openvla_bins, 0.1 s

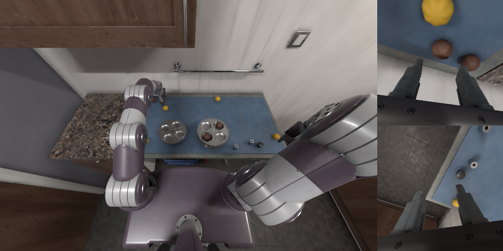R 440 84 559, 7 49 87, -59 -68 44, 50. L -210 -214 949, -9 5 99, -98 17 -10, 55. Base. Head 0 57. Camera 1650, 0 -54 -84

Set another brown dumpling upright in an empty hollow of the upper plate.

128 128 128 128 128 128 135 127 129 133 128 128 128 147 128 128 128 128 128
